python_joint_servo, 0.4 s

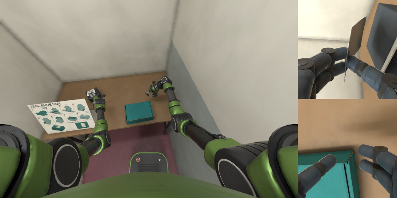R joints -9 31 59 51 -82 84, 661 -20 144, 13 20 -97, 14 -97 -18, 30, tips 0 -24 146, 12 23 147, -12 23 147. L joints 22 16 63 -27 -39 38, 672 549 147, 70 71 -9, -6 -6 -100, 0, tips 0 5 144, 12 -6 146, -12 -6 146. Torso joints 749. Base. Head 0 57. Camera 105 1 941, 54 0 -84, 0 -100 0
right.servo_j([-0.153, 0.533, 1.035, 0.890, -1.438, 1.470])
right.gripper.move(0.030)
right.move_thumb(0.000, -0.024, 0.146)
right.move_index(0.012, 0.023, 0.147)
right.move_middle(-0.012, 0.023, 0.147)
left.servo_j([0.378, 0.283, 1.095, -0.463, -0.686, 0.672])
left.gripper.move(0.000)
left.move_thumb(0.000, 0.005, 0.144)
left.move_index(0.012, -0.006, 0.146)
left.move_middle(-0.012, -0.006, 0.146)
torso.move(0.749)
base.move(0.000, 0.000, 0.000)
head.move(0.000, 0.996)

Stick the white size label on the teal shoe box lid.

right.servo_j([-0.200, 0.507, 1.107, 0.869, -1.450, 1.523])
right.move_thumb(0.000, -0.024, 0.145)
right.move_index(0.012, 0.024, 0.146)
left.servo_j([0.323, 0.202, 1.226, -0.462, -0.757, 0.681])
left.move_thumb(0.000, -0.018, 0.131)
left.move_index(0.012, 0.012, 0.135)
left.move_middle(-0.012, 0.013, 0.135)
base.move(0.000, 0.000, 0.001)
